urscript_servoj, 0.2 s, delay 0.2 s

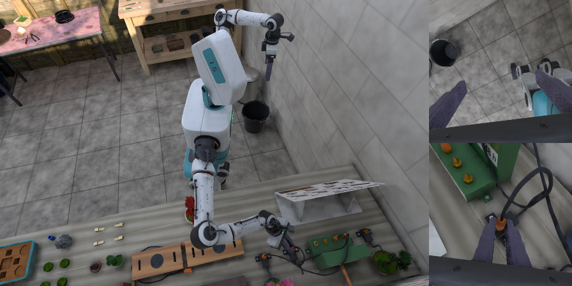R joints 76 85 -107 114 34 -48 80, 469 -485 54, 55 -24 -80, -39 -92 1, 17. L joints 0 129 33 109 -41 102 -144, 309 314 441, 0 0 -100, 0 -100 0, 128. Torso joints 395. Base. Camera 202 -735 1273, -12 55 -83, 99 12 -6
servoj([1.3256, 1.4827, -1.8611, 1.9815, 0.5924, -0.8420, 1.3907]) # right
rq_move(222) # right
servoj([0.0062, 2.2578, 0.5752, 1.8963, -0.7191, 1.7727, -2.5153]) # left
rq_move(0) # left
set_torso([0.395])
set_base([0.000, 0.000, 0.0000])

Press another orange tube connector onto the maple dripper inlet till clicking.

servoj([1.3227, 1.4827, -1.8604, 1.9829, 0.5862, -0.8419, 1.3964]) # right
rq_move(186) # right
set_base([0.000, 0.000, -0.0004])
